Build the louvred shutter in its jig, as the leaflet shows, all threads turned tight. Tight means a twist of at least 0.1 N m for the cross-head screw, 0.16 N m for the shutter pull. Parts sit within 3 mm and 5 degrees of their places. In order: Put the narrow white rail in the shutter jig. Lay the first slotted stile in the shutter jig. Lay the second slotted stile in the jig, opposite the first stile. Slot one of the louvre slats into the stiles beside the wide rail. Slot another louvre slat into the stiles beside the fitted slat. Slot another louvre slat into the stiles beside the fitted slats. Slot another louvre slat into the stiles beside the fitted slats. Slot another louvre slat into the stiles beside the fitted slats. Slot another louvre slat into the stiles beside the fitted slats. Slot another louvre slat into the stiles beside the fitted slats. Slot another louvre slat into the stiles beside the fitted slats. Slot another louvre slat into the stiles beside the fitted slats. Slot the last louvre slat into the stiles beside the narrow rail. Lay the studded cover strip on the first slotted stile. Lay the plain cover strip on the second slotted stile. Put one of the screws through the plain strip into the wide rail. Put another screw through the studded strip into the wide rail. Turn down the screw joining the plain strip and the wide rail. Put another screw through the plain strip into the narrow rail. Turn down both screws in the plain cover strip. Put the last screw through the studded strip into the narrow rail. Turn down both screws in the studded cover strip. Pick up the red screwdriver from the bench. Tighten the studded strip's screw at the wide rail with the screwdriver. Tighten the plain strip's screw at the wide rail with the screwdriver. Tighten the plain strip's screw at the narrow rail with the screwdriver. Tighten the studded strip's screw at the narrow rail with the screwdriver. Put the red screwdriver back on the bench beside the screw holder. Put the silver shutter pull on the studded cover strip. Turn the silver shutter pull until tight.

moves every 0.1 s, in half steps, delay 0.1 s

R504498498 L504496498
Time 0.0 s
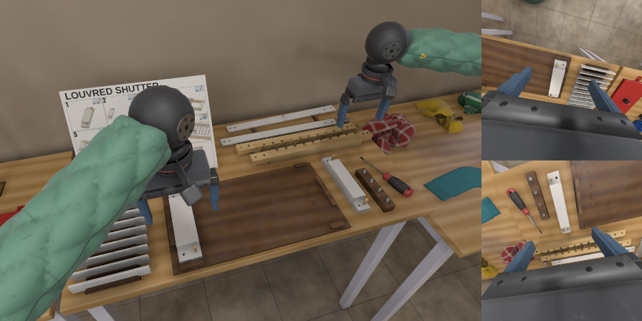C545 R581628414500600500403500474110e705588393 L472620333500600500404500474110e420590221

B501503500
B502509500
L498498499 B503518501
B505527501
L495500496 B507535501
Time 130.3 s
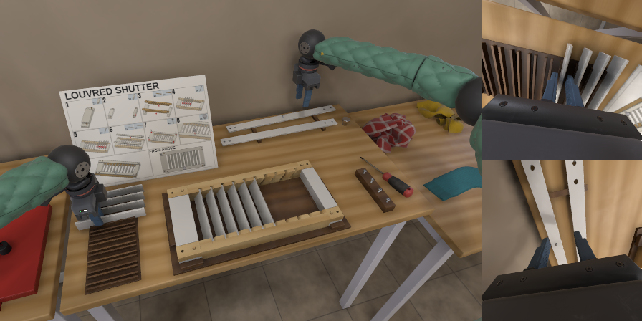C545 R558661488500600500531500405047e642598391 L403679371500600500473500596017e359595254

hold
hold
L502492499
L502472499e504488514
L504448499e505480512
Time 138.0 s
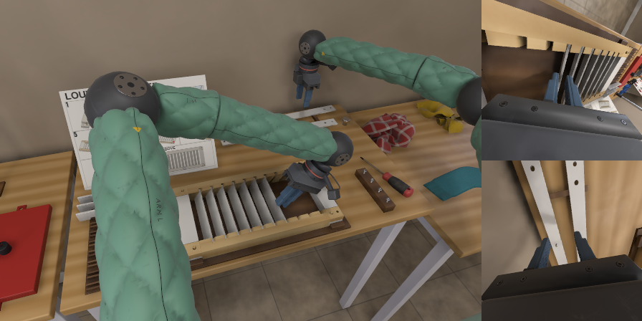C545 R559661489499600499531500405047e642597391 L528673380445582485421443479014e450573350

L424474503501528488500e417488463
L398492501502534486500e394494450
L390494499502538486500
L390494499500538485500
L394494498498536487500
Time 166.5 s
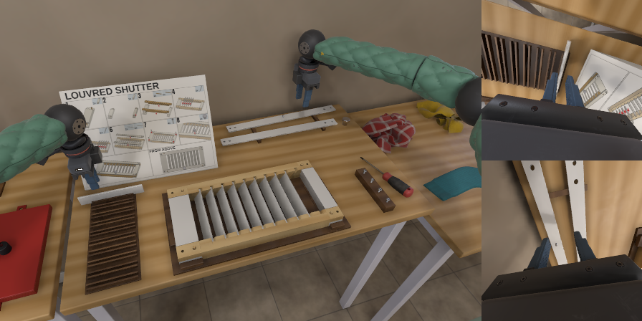C545 R558661488500600500531500405047e642598391 L397667392500600500473500596017e365589270

L501510498
hold
hold
L502496499
hold
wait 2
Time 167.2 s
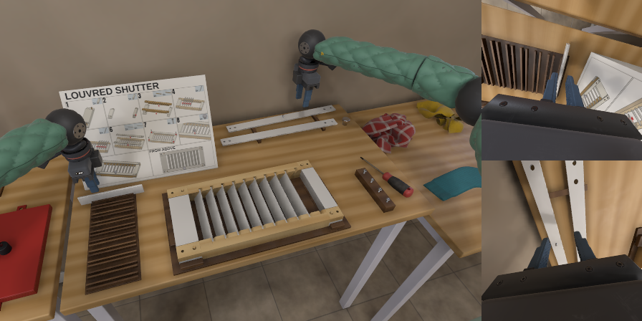C545 R558661489500600500531500405047e642598391 L396670392500600500473500596017e364590271

hold
L506494500
hold
L506496500
hold
hold
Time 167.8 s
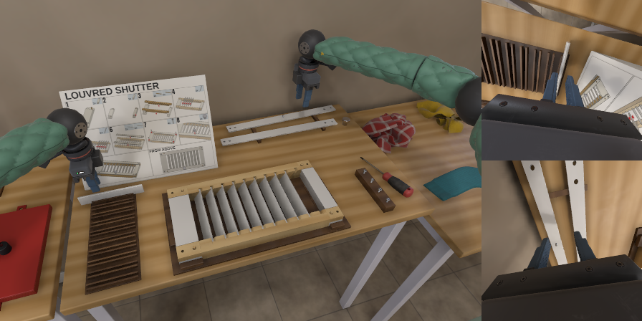C545 R558661488500600500531500405047e642598391 L397670392500600500473500596017e365590271

L501508498
L499522498
L499528496
L501526498e507508525
L502518499
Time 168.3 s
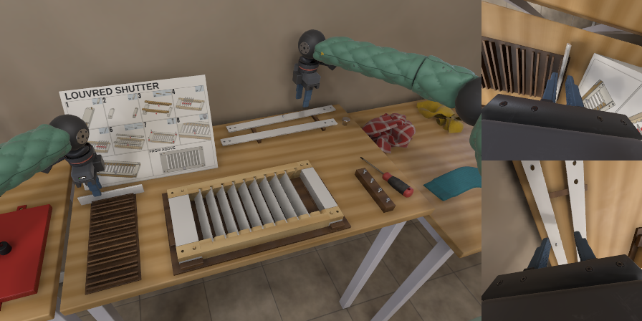C545 R558661489500600500531500405047e642598391 L396675392500600500473501596017e364592271

L502512499
L503506497
hold
hold
L502496499500500500483
hold
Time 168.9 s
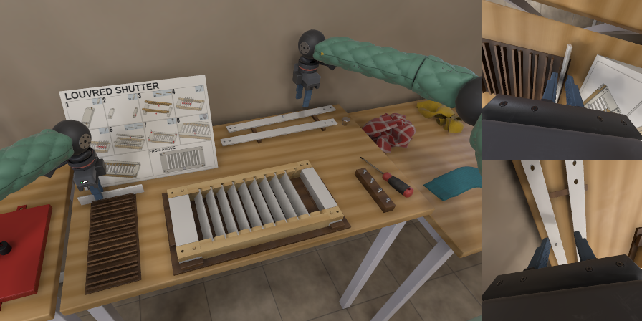C545 R558661488500600500531500405047e642597391 L396678392500600500473500596017e364593272

hold
hold
L502492499
L502474499
L504450499
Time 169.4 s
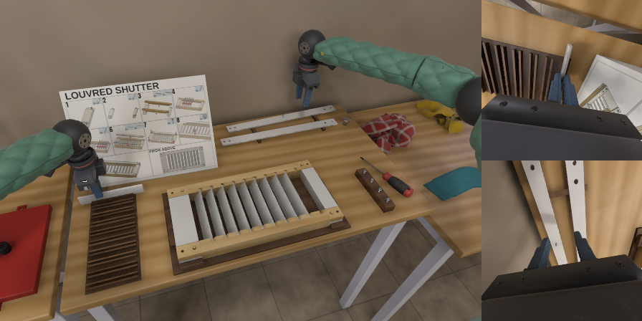C545 R558661489500600500531500405047e642597391 L396677392500600500473501596005e365593272

L515428498502496501500
L534422497504492501500e509472511
L567444499508484502500e514472523
L596474499510476503500e517482536
L611494499510472503500e519486543
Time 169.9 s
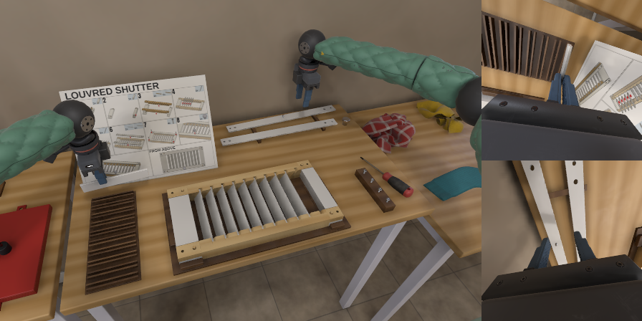C545 R558661488500600500531500405047e642597391 L406663392499600504464496593005e365587271

L610496501510472503500
L608498500509472505500
L609496499511472505500e530484561
L611496497511472505500e537478567
L609496497509472505500e541478573
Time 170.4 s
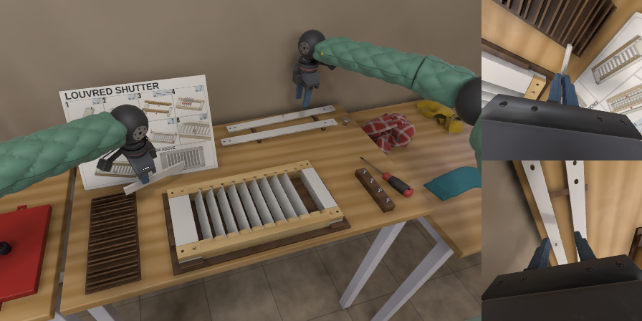C545 R558661489500600499531500405047e642597391 L435662393492599512442485580005e370582281

L611498497508470507500e549480583
L611496499508470507500e556478587
L609498499508472507500e562476587
L607498496508472507500
L610496495508470509500
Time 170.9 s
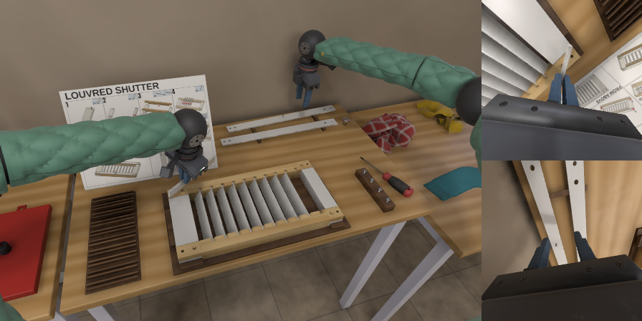C545 R558661489500600499531500405047e642597391 L464663392482597517424476560005e382574299

L607494496508470509500e585480594
L605496497508472509500
L608496494505472510500
L606498494505470510500e605490589
L604498495505470510500e607488581
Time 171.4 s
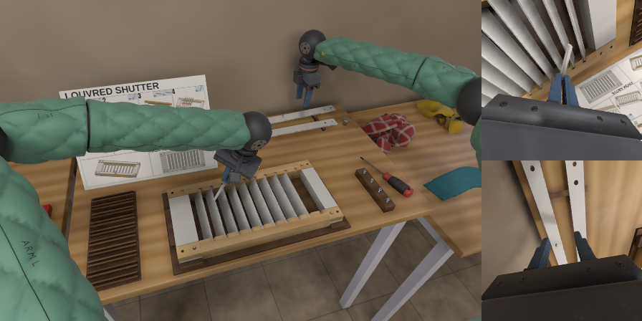C545 R559661489499600499531500405047e642597391 L493662392469594516414465536005e405567321

L606496494505472510500e614494579
L604496493504472509500e614502573
L607496492504470509500e620504568
L604496493503470511500
L604496493503472511500
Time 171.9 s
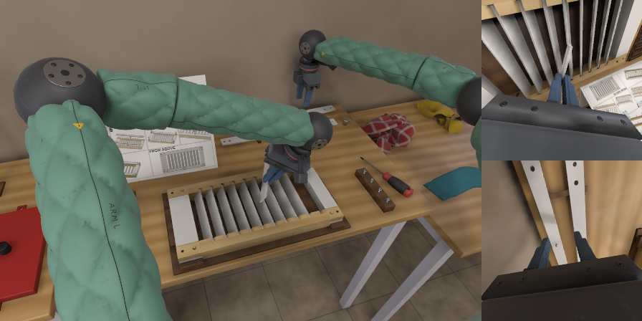C545 R559661489499600499531500405047e642597391 L521662391456589509411456510005e435562340

L604496493503472511500
L602496492501472511500e622518544
L598496491502474509500e617520536
L592496492502476509500e608524530
L575498493500478508500e591528525
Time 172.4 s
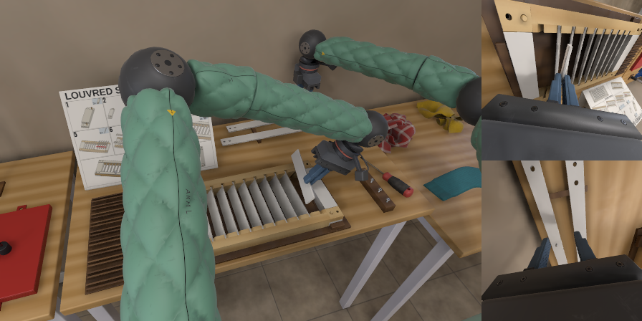C545 R559661489499600499531500405047e641597391 L549662389446584498417446487005e466564351

L550508492500482506500
L526518491501488504500
L503524490
L492518491
L491508495
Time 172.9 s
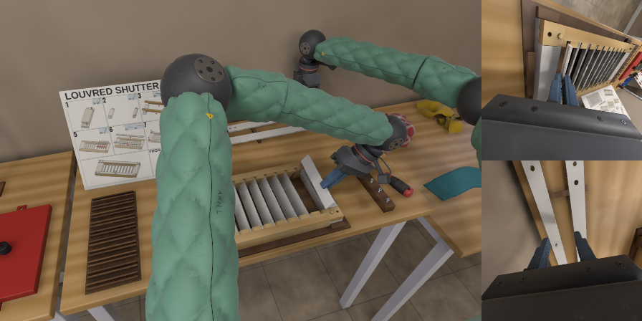C545 R559661489499600499531500405047e641597392 L558666388443582491421442478005e480568355

hold
hold
hold
L499498498500498500500
hold
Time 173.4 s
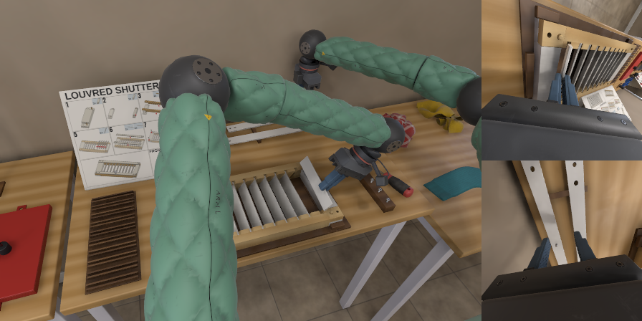C545 R559661489499600500531500405047e641597391 L558667388443582491421443478005e480569355

hold
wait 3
L497496497
hold
L497498497
hold
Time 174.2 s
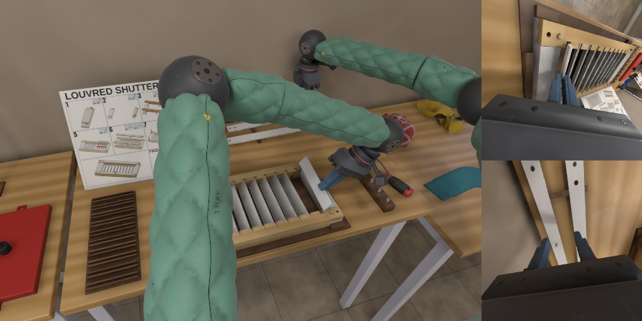C545 R559661489499600499531500405047e641597392 L557667388443582491421442478005e480569355

hold
L499496496
L497500495
L491506495
L489510495
L492508493
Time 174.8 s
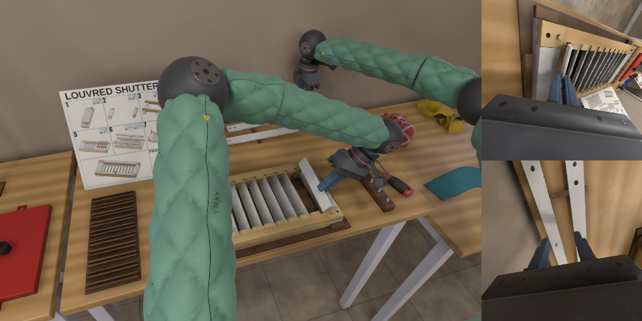C545 R559661489499600499531500405047e641597392 L557668387443582491421442478005e479569355

L494504492
L496504493
L495504494498500499500
L493506494496498499500
L491508495494496498500
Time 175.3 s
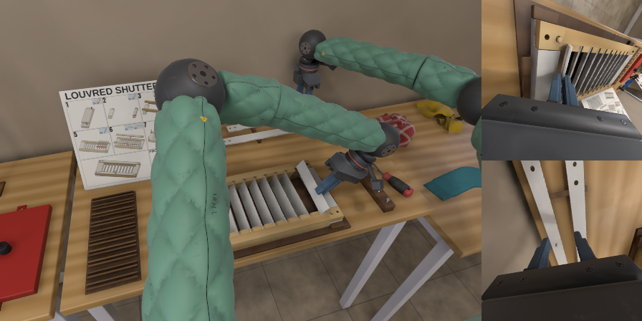C545 R559661489499600499531500405047e641597391 L556670387443582490421443478005e478571356

L489508495492496498500
L493504496494496498500
L495500496
hold
hold
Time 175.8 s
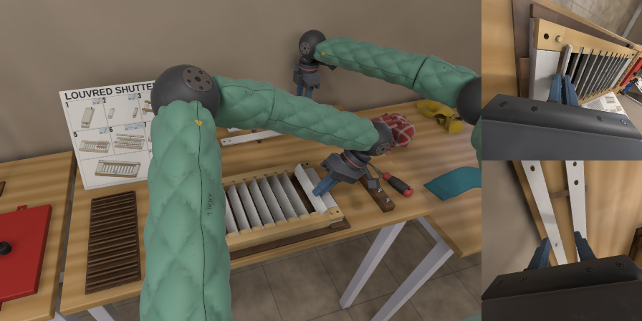C545 R559661489499600499531500405047e641597391 L554672386445582485421443478005e476573356

L499496498498500499510
L499496498498500499509
hold
L499498498
L502488499502498501500e514502502
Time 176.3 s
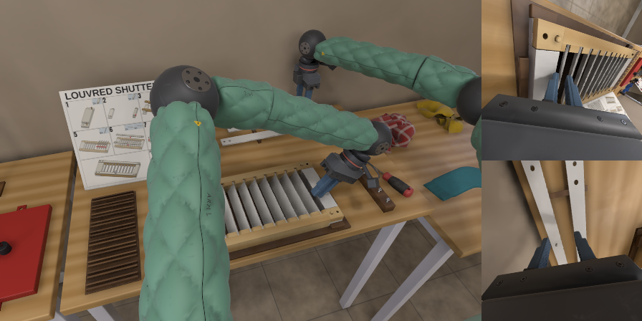C545 R559661489499600500531500405047e641597391 L554672386445582484421443478014e475574356

L508468500502496501500
L491460495501490498500
L455468485502480494500
L419478476503470490500
L400484471505466489500e389496474
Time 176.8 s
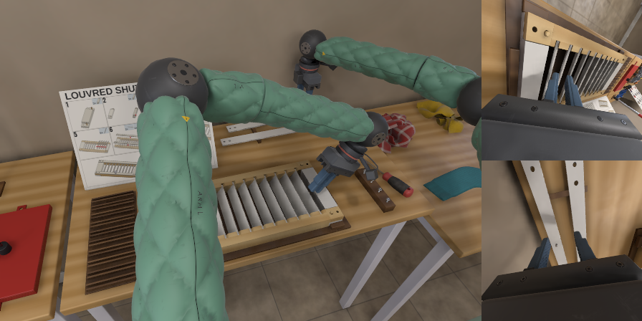C545 R559661489499600500531500405047e641597392 L549665385449584480423445469014e470570354

L394486469505464489500e385494466
L396484470505462491500e383498459
L398484470507462492500e384500454
L396486470507464492500e384504447
L394486471507464492500e384506441
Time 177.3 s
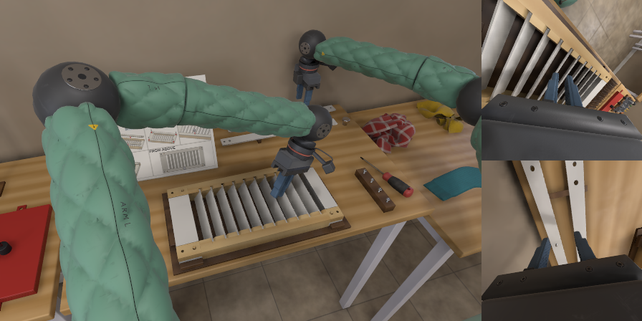C545 R559661489499600499531500405047e642597391 L521662378466589470433455441014e438566343

L391486472509462492500e388506434
L391484472510462493500e392504427
L394486471510462495500e398508422
L395486473508464494500e407510421
L393484475510464495500
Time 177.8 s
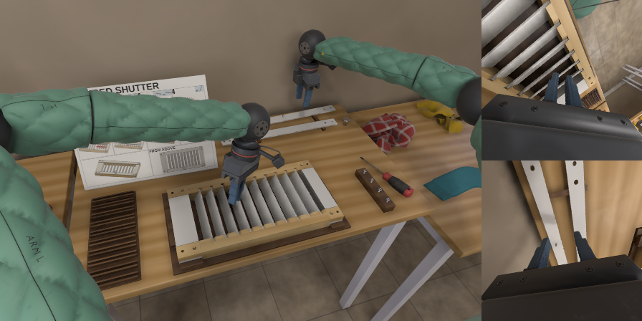C545 R558661489499600500531500405047e642597391 L493659370483594469455465418014e407564322

L395484473509464496500
L391486472511462497500
L395486475511464497500e429516408
L391486474511464499500e434516404
L395484475510464501500e440520405
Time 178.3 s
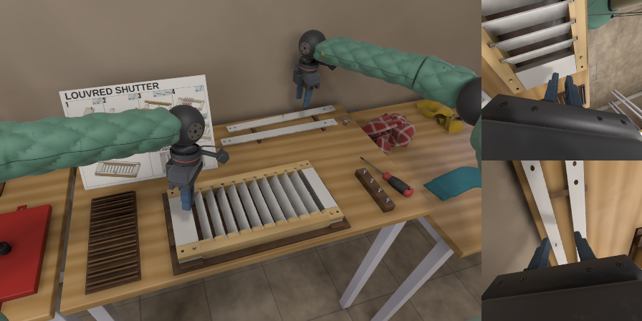C545 R558661488499600500531500405047e642597391 L462656364497597476487476404014e379567288

L392486477510462501500e443524402
R492500500 L392484477512462501500e449528404
R475506499 L395486475512464501500e458530408
R456514500 L393486475510464501500e463532412
R444520500 L390484476510464503500e463550414
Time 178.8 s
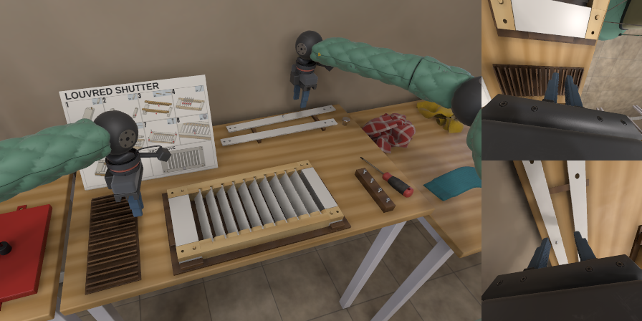C545 R555663489499600499531500405047e640598392 L435653358503599485518485403014e367572264

R443524502502500501504 L392484477511464505500e467562421
R454528501 L394486477511464505500e476552426
R471526500500500500509 L404486478509466505500
R490520499 L418484480507472506500
R501514498 L430486484507476506500
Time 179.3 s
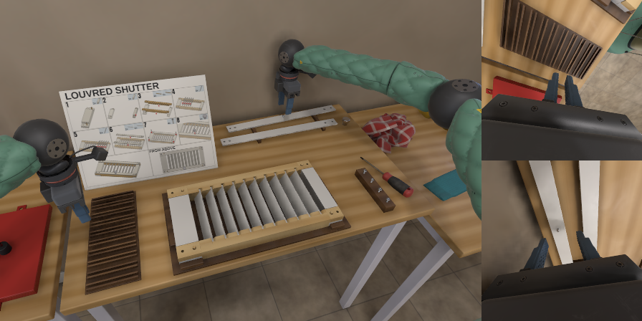C545 R543670489500600500531500405056e629602395 L407650352503600496549494413014e359586239

L439488486507478506500
L451492488505482504500
L465492490503488503500
L481494494501494502500e502492507
Le502490515
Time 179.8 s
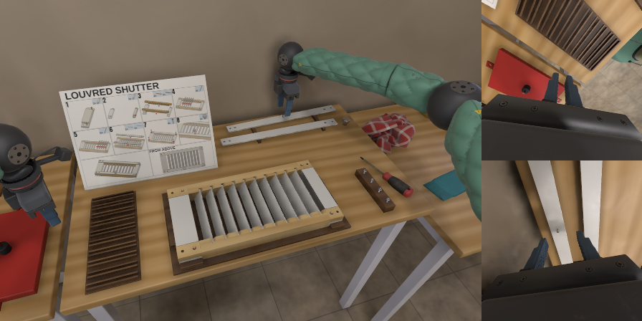C545 R542671489500600500531500405056e628603395 L393648349500600500562500422014e357592227

hold
hold
hold
hold
R502496499
R506496500 L506496500
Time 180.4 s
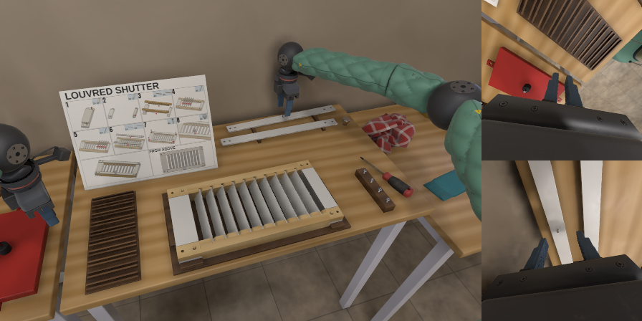C545 R542671489500600500531500405056e628603395 L393648349500600500563500422014e357591227

hold
hold
hold
R504516499
R506532502
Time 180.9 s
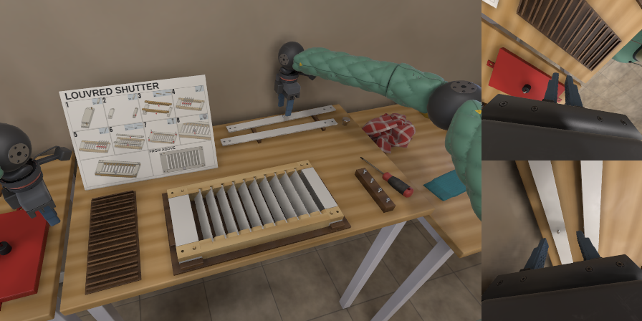C545 R543671489500600500531500405056e628603395 L393648350500600500562500422014e357591228

R506542502
R504540499
R502530499
R502520499
hold
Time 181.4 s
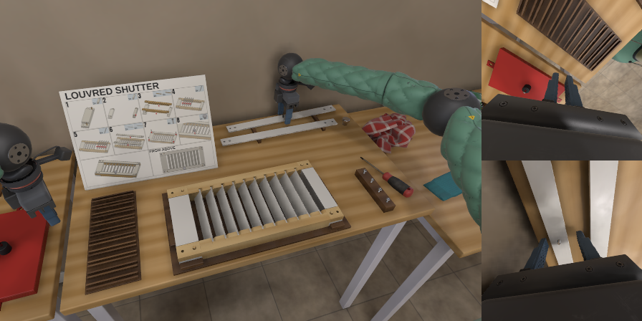C545 R544682490500600500531500405056e628608395 L393648350500600500562500422014e357591228

R503502497
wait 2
R502496499500500500460
R502496499500500500460
R502496499502500501460
R502496499502500501460
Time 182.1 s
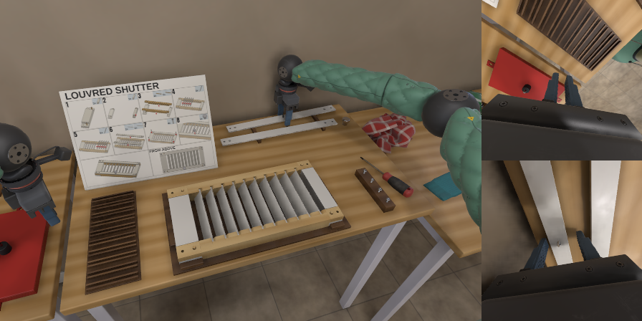C545 R544683490500600500531500405050e628608395 L393648350500600500562500422014e357591228

R503496497500500500467
hold
R501494498
R501474498
R503450497e478484504
R505428491e485466500
